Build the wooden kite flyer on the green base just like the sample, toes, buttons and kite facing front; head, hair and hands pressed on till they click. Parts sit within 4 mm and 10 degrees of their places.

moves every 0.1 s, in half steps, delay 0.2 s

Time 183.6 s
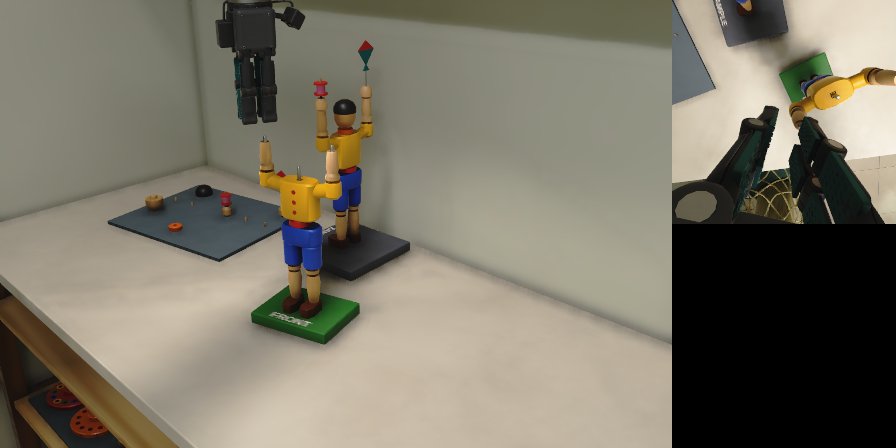C523 R466565515500600500529500404024e411453423

R443570577
R442568579
R442568579502498499500e500524585
R442570579502498499503
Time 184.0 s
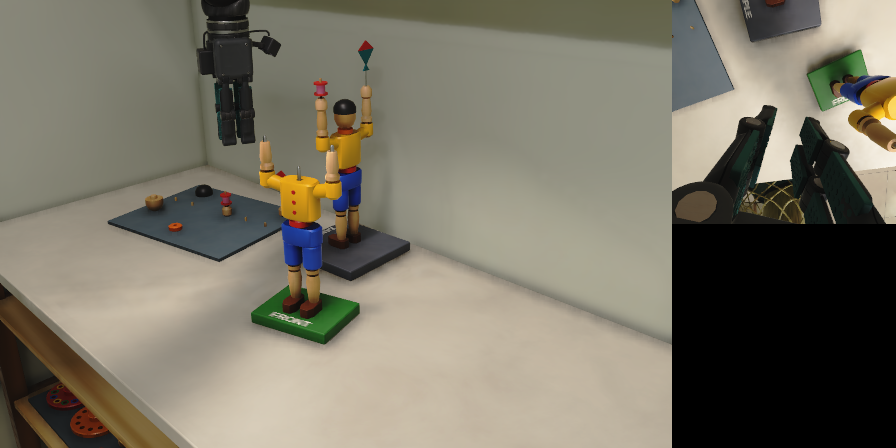C523 R455579531500600499530499404027e411455441

R443572577
R442570579503498501504
R442568579
R444570579e486542588
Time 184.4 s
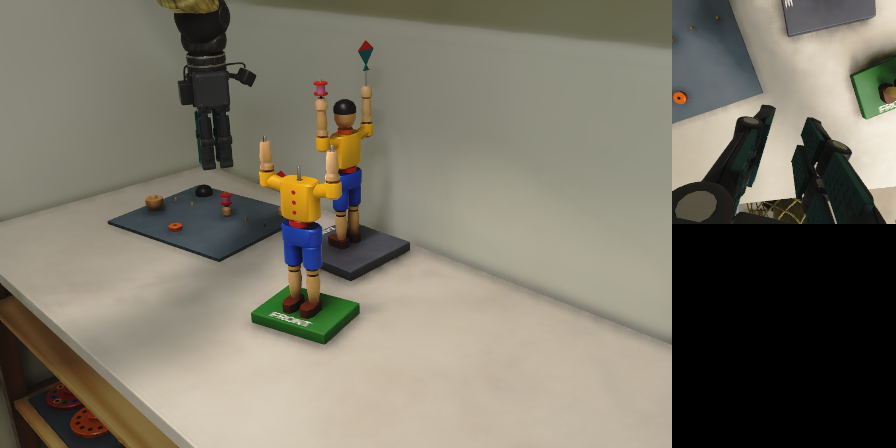C523 R443594548500600499530499405030e410461461

R442570579e484546587
R442570579502498499500e481550586
R444570579e479552585
R444570579502498499503e476556584
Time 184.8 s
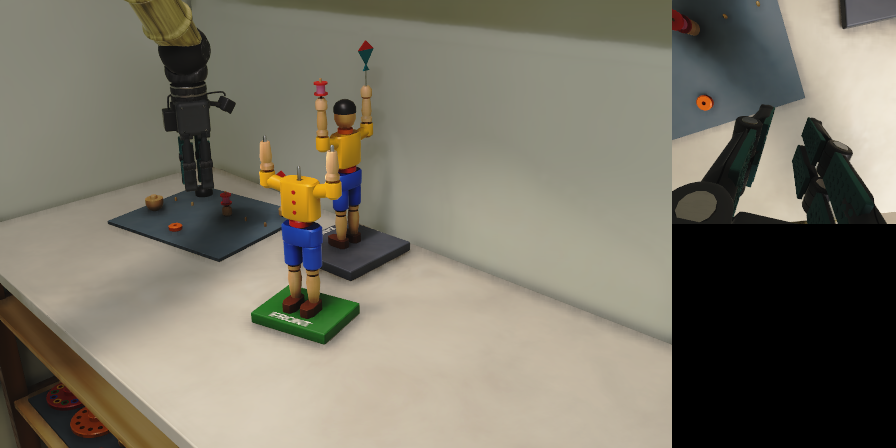C523 R430610566500600499531500405031e406471482

R447568575
R449562570
R460548558
R471536541
